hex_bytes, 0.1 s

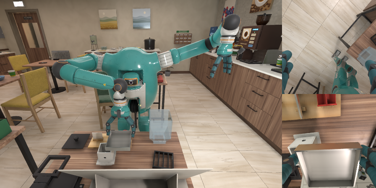R -107 448 538, -3 98 -18, 100 2 -3, 105, tips 0 -62 146, 12 60 147, -12 60 147. L 417 197 708, 0 100 0, -83 0 -56, 126, tips 0 75 145, 12 -74 147, -12 -74 147. Base. Camera 601, -1 41 91, 100 2 0

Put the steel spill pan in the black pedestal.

8216DE7DA8008008004A880080080080080080080080D806800800800800800800000800800800800800800800800800800800800
